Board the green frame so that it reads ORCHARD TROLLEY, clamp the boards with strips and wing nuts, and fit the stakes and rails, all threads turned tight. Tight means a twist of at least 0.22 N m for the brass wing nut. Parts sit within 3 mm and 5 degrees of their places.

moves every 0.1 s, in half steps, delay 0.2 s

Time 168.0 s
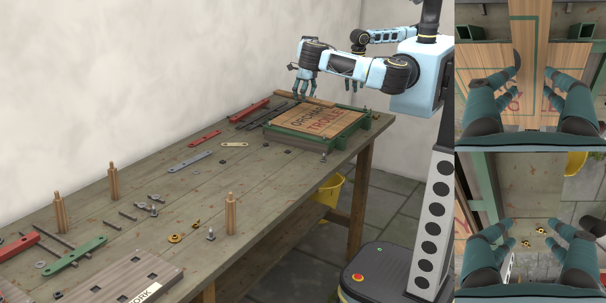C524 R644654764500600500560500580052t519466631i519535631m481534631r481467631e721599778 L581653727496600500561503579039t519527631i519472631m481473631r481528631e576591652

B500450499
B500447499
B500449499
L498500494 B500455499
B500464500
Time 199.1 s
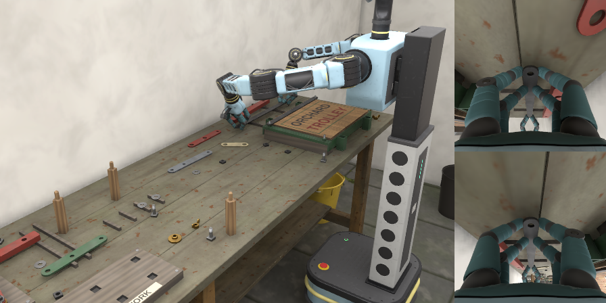C524 R568677789474591467580500440018t518484631i519518631m481512632r481490632e657614795 L514677716524591533420500560018t518517631i519483631m481489632r481511631e533609630

Rt500513494i500479491m500478489r500522488 Lt500488495i500518492m500521489r500481490
Lt500487495i500520492m500523488r500479489
L500498497
R503494498t500513495 L500494497
R503486498 L500486497
R502470499 L502470499
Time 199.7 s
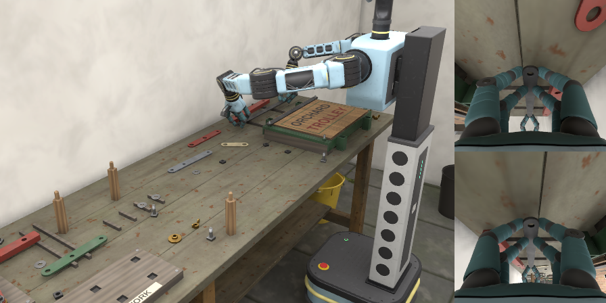C524 R568676789474591466580500440018t518484630i519518631m481512632r481490632e657614795 L514676716525591533420500560018t518517631i519483631m481489632r481511631e533609630

R503452500 L502452499
R503432500 L503432498
R502410499 L503412498
R505394496 L505396493e498456491
R511384494 L509382493e500452490
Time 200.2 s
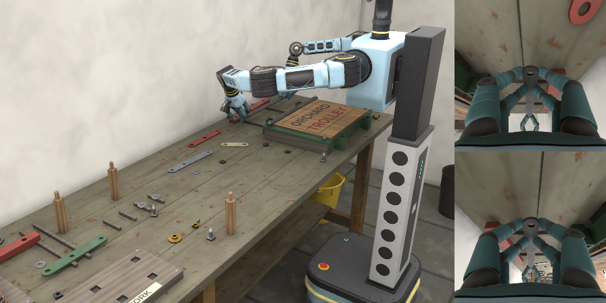C524 R568668789474591467580500440018t518484630i519518631m481512632r481490632e658610796 L514668716524591533420500560018t518517631i519483631m481489632r481511631e533605628

R528388480 L525388480e503456478
R551404465 L548404464e508462453
R568432451 L567432449
R579460445502500499500 L578460444
R573482447 L573482447
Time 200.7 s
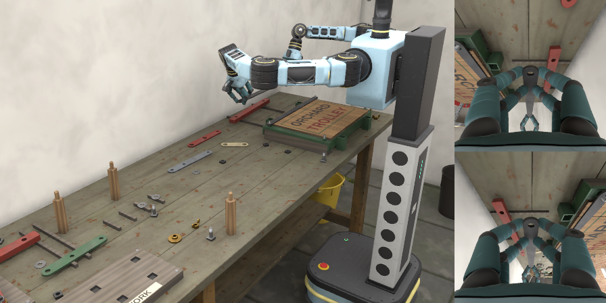C524 R572646785474591467580501440018t518484630i519518631m481512632r481490632e665603797 L519646713524591533420500560018t518517631i519483631m481489632r481511631e534596621

R564496455 L561496454
R548502464 L547502466
R534502476 L533504474
R522502485 L520502484
R512500493 L511500491
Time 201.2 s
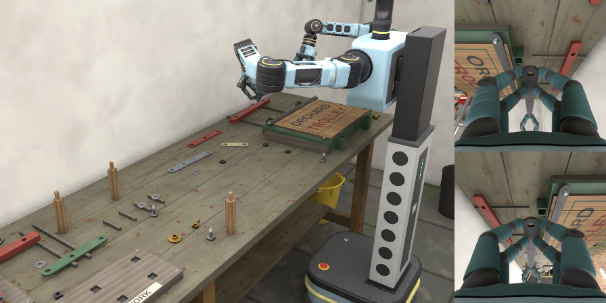C524 R585643776474591467580501439018t518484630i519518631m481512631r481490632e677602797 L532643703524591533420499560018t518517631i519483631m481489632r481511631e537596610

hold
hold
hold
B497500500
B487500500
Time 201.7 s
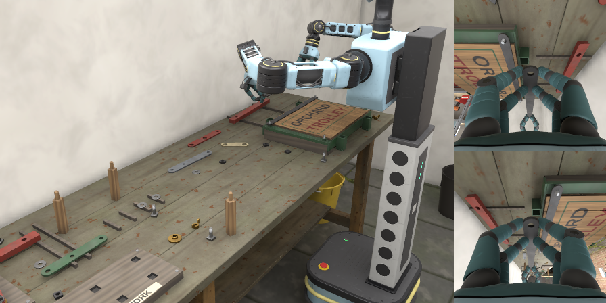C524 R587643774474591467580500440018t518484630i519518631m481512631r481490632e678602797 L534643702525591533420500560018t518517631i519483631m481489632r481511631e537596609

B474500500
B460500500
B449500500
B442500500
B438500500
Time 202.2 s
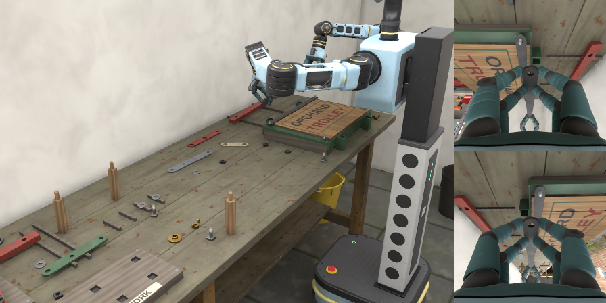C524 R600643765474591467580500440018t518484630i519518631m481512631r481490632e691602788 L546643693525591533420500560018t518517631i519483631m481489632r481511631e550596599

B437500501
B439501501
B445501500
B453500500
B465500500
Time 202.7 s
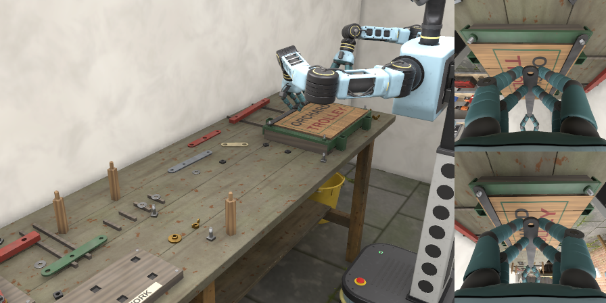C524 R626643745474591467580501440018t518484630i519518631m481512631r481490632e716602769 L572643673524591533420500560018t518517631i519483631m481489632r481511631e576597580

B478500500
hold
hold
B500500500
hold
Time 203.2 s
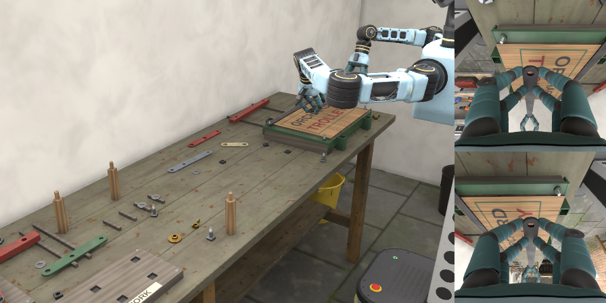C524 R634643740474591467580501440018t518484630i519518631m481512631r481490632e724602763 L581643667524591533420500560018t518517631i519483631m481489632r481511631e584597575

L508494494
Li500520490
hold
hold
R506506495500500500500 L506506495
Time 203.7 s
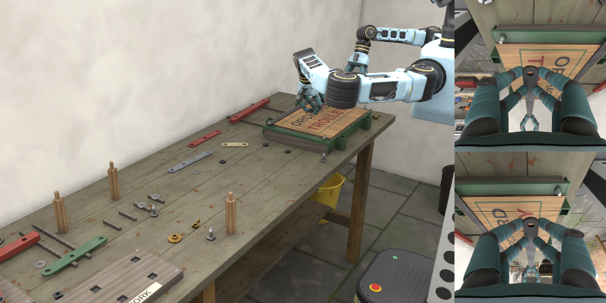C524 R634643739474591467580501440018t518484630i519518631m481512631r481490632e725602763 L581643667524591533420500560018t518517631i519483631m481489632r481511631e584596574

R517512486 L517512486
R534528476 L535528473
R548542464 L548542464
R556552458502500499500 L556552458
R556554458 L556554458
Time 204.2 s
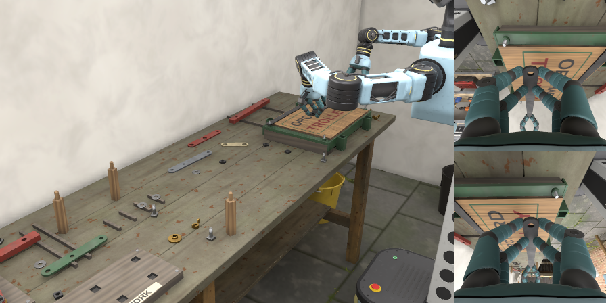C524 R638648736474591466580501440017t518484630i519518631m481512631r481490632e729603762 L585648664524591533420500560018t518517631i519483630m481489632r481511631e586598570

R548550464 L547548463
R536544474 L536544471
R522536483 L522536483
R513530490 L513532490
R506524495 L506524495
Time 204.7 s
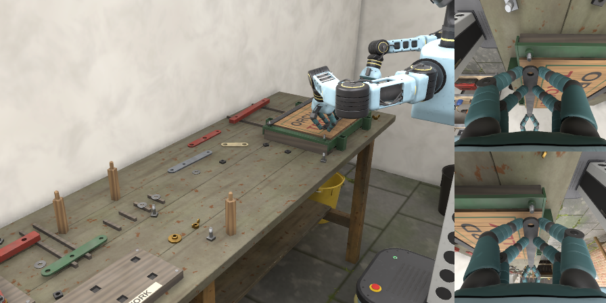C524 R647658730474591467580501440017t518484630i519518631m481512631r481490632e737605760 L594658657524591533420500560018t518517631i519483630m481489632r481511631e590601563

R503518498 L503518498
R502512499 L502512499
R502508499 L502508499
R502508499t500512495i500478490 L502508499
R502510499 L502510499
